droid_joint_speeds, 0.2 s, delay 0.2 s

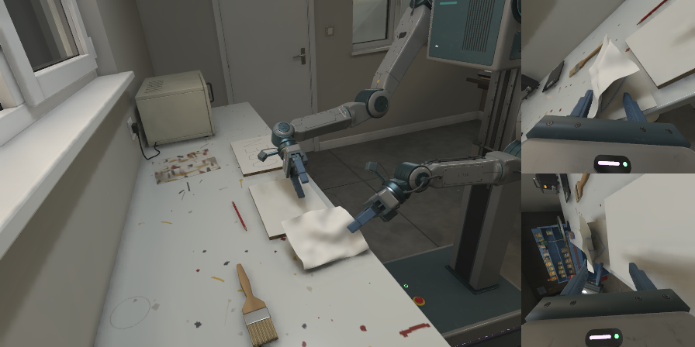R joints 39 -13 49 50 -82 3, 693 90 78, 0 87 -50, 0 -50 -87, 76. L joints -1 1 99 -14 -34 -28, 632 278 43, 89 15 -43, -18 -75 -64, 55. Torso joints 915. Camera 949 892 565, -15 -88 -45, -97 22 -11

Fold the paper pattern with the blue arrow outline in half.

[0.00, 0.00, 0.00, 0.00, 0.00, 0.00, 0.31, 0.05, 0.06, -0.01, 0.28, -0.18, 0.19, 0.53, 0.000]
